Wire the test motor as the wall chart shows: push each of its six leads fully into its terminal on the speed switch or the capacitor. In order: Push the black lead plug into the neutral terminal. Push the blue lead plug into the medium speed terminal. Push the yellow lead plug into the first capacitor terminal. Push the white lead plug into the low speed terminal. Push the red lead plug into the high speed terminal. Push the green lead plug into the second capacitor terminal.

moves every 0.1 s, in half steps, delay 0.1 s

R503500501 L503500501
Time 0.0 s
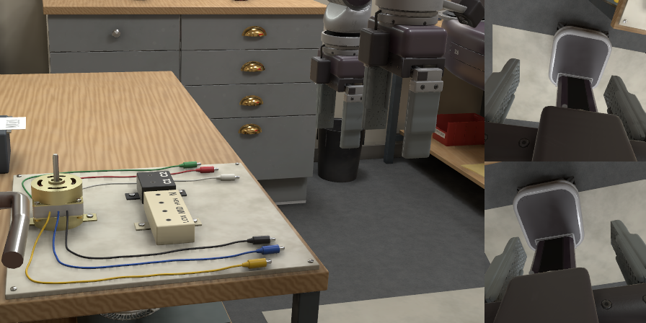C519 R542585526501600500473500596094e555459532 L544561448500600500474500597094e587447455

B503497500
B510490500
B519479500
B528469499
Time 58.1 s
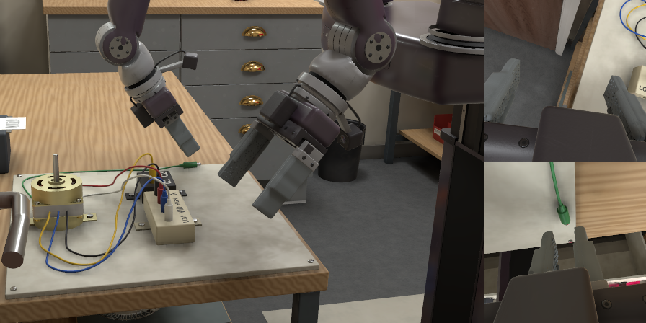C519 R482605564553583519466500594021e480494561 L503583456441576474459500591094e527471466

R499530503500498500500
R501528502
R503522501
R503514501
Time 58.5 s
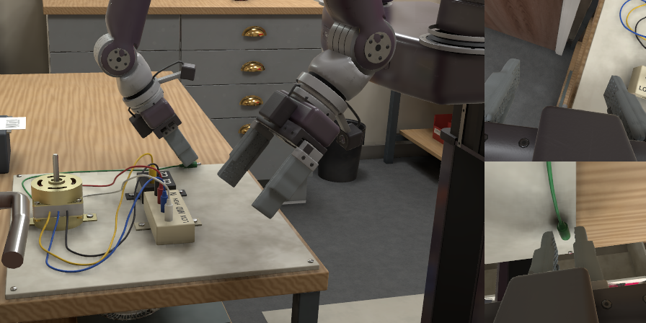C519 R481611564553583520466500594021e478500561 L503583456441576474459500591094e527471466

hold
hold
R503502501500500500479
hold
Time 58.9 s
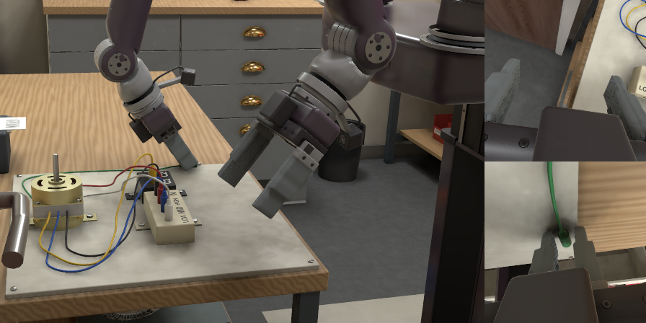C519 R481611564553583519466500594016e478500561 L503583456441576474459500591094e527471466

hold
hold
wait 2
R504488502496502509500
R503472501493504520500
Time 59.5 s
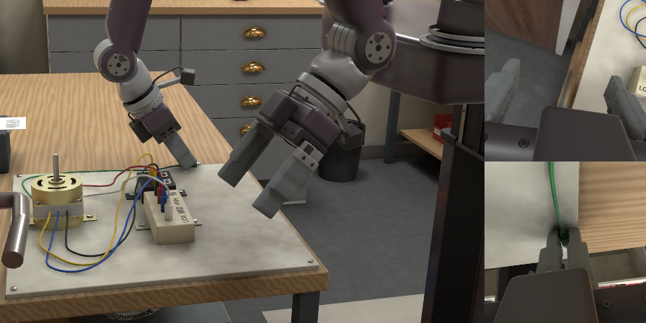C519 R481611564551584518466500594010e479498561 L503583456441576474459500591094e527471466

R500456496490506529500
R495448491488508535500
R493446488488508535500
R490448483488506535500
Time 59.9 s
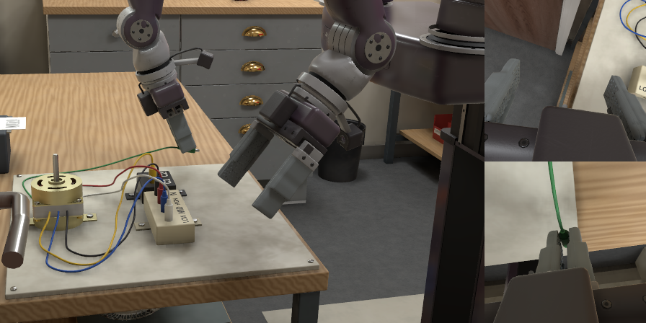C519 R480601563530595509471500596010e484480563 L503583456441576474459500591094e527471466

R489454478489502537500
R490460476487498538500
R491466473487494538500
R491470468486492536500
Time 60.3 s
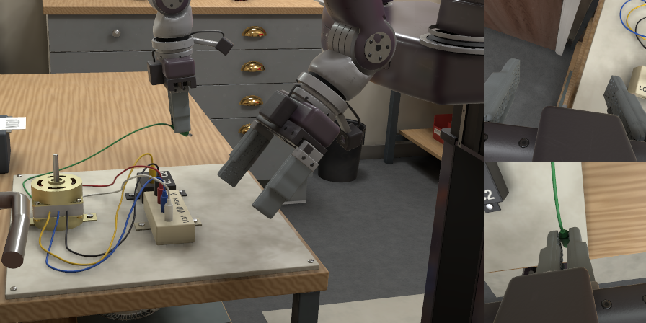C519 R478592557503600501470500595010e493467562 L503583456441576474459500591094e527471466

R490476467488492535500
R490482467486490536500
R491488466486490536500
R494492462485490537500
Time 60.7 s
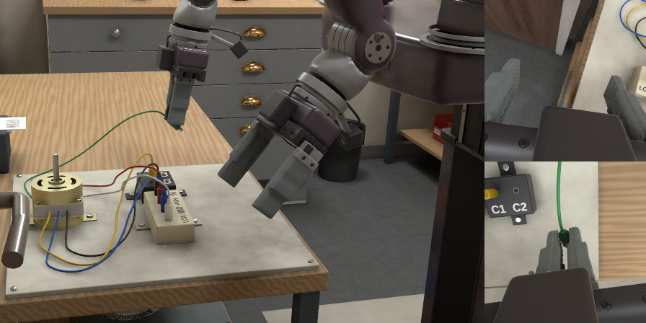C519 R475588550478597492464500593010e498463559 L503583456441576474459500591094e527471466

R494498462485492537500
R492504463482492536500
R492512463482494536500
R492518463482498536500
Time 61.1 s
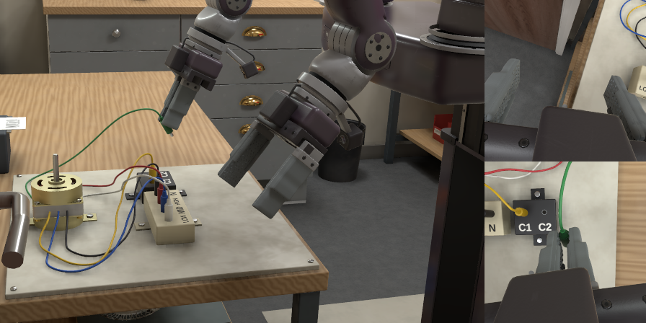C519 R473589542455587480459500591010e497470553 L503583456441576474459500591094e527471466

R491522466483502538500
R492526470483504538500
R490530476483506538500
R489532481484506535500
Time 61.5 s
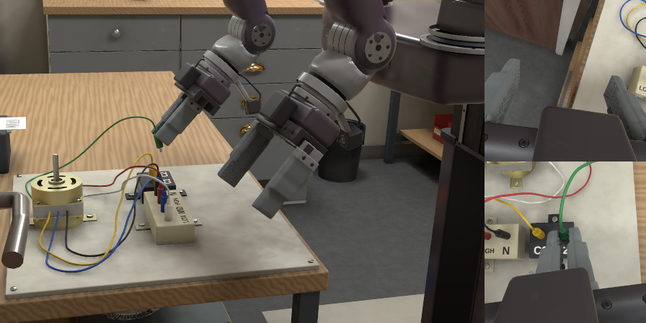C519 R470593536433569472461500592010e495487543 L503583456441576474459500591094e527471466

R490528487487504529500
R495520491491500520500
R499512498494500510500
hold
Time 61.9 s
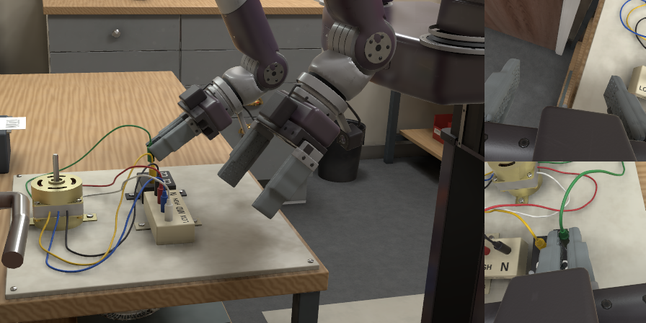C519 R468597534423556469462500593010e495501539 L503583456441576474459500591094e527471466

hold
hold
R503510498
R503518498501502502500
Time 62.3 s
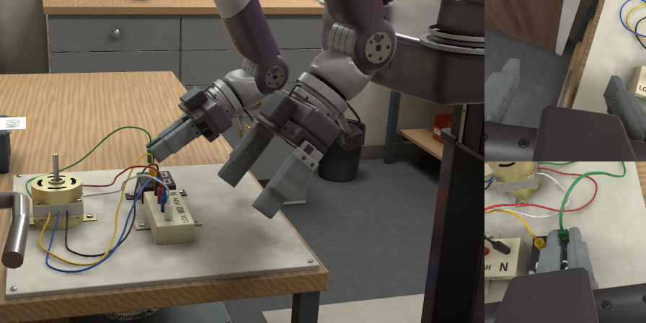C519 R468598534423556469463500593010e495502538 L503583456441576474459500591094e527471466

R503518498
R503514501
R504512502
R504512502
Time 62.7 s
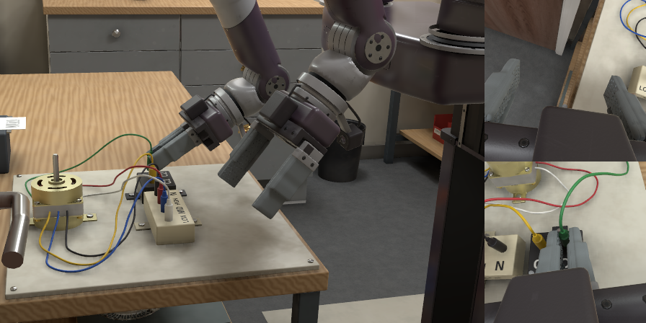C519 R468601533422555470463500593010e495505537 L503583456441576474459500591094e527471466

R504514502
R504516502501500497500
R504518502
R504520502
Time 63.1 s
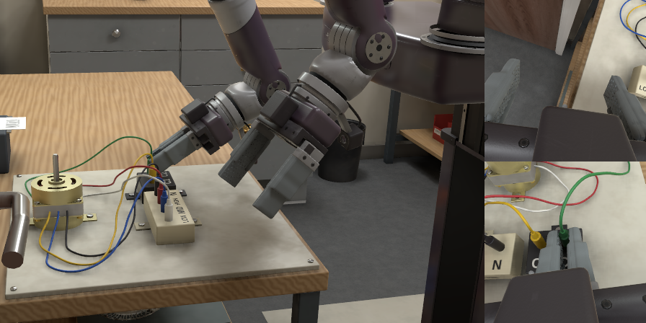C519 R468603533422554469463500593010e495507537 L503583456441576474459500591094e526471466

R503516501
hold
hold
hold
R504506502
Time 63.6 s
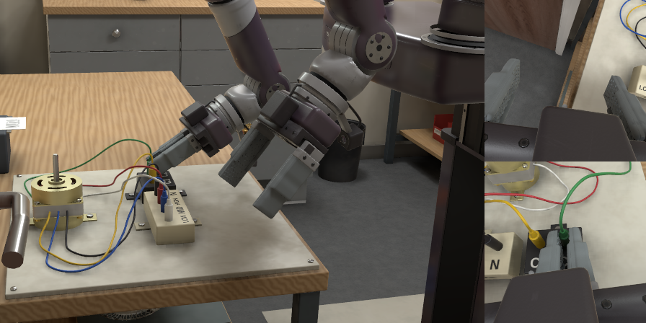C519 R468603533421554469464500593010e495508537 L503583456441576474459500591094e526471466

R504500502
R504498502
hold
hold
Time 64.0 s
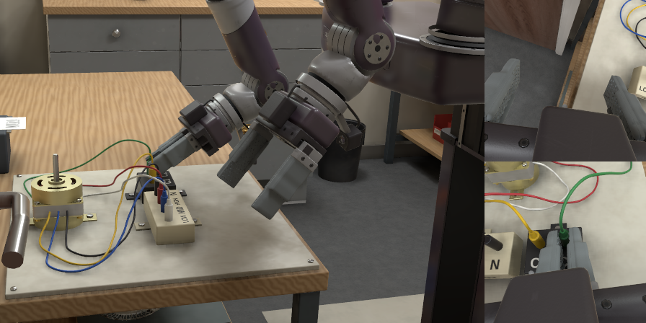C519 R468603533423556470463500593010e495507537 L503583456441576474459500591094e527471466

R505498501500500500511
hold
hold
hold
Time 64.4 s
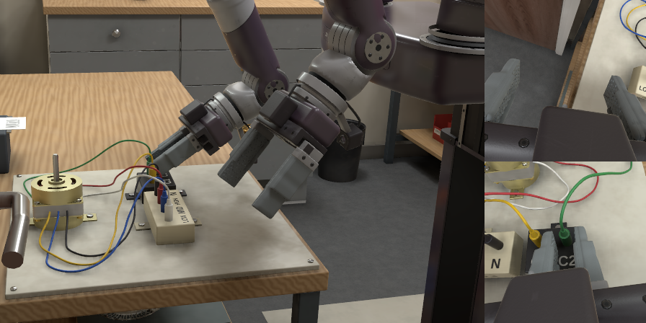C519 R468603533423556470463500593021e495506537 L503583456441576474459500591094e527471466

R513496506502500499500
R531486514503500493500
R551470523505500485500
R560456530509500476500
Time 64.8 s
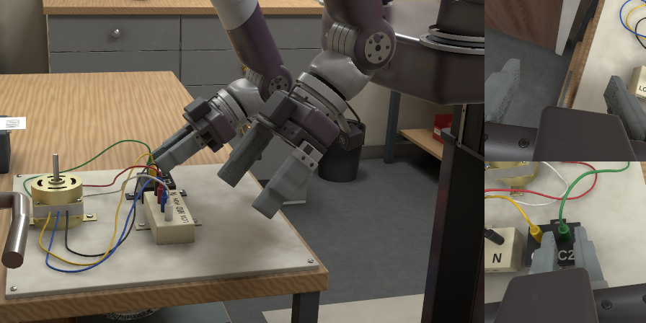C519 R472600535425559471463500593021e497502537 L503583456441576474459500591094e527471466

R557442534511500472500
R545430536511500472500
R530432535508500479540
R514446527505500488540e513408557
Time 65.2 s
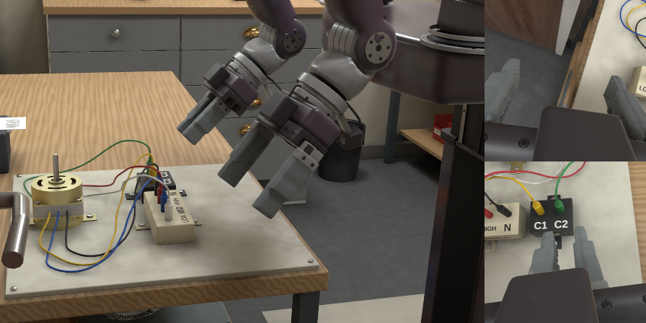C519 R482587542437574475463500593024e500479543 L503583456441576474459500591094e527471466

R505466516501500495540e511444542
R502484508501500497533e504474523
Re496492509
hold
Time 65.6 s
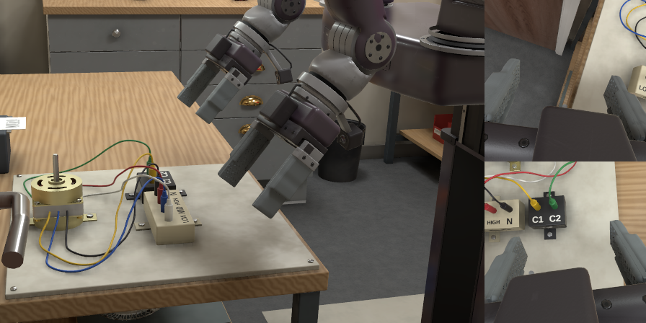C519 R484581545441577476463500593094e502471548 L503583456441576474459500591094e527471466

hold
hold
hold
hold
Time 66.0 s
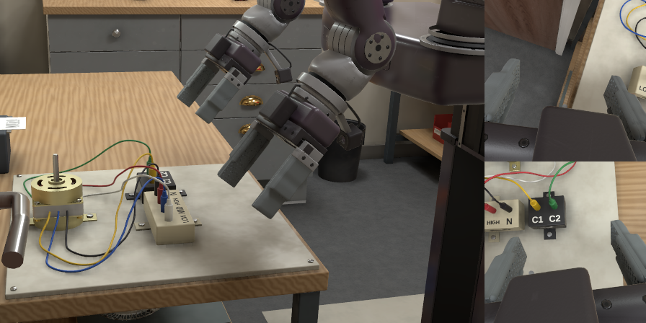C519 R483581545441577476463500593094e502471548 L503583456441576474459500591094e527471466

hold
hold
hold
hold
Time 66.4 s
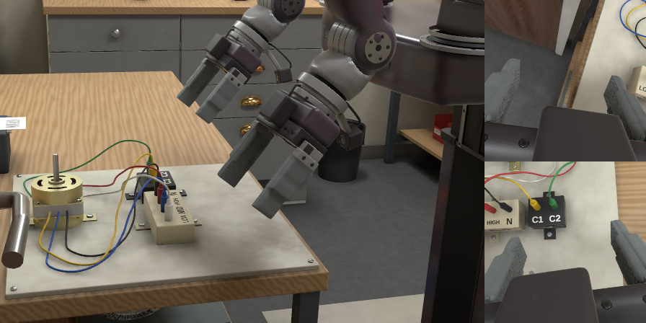C519 R483581545441577476463500593094e502471548 L503583456441576474459500591094e527471466

done
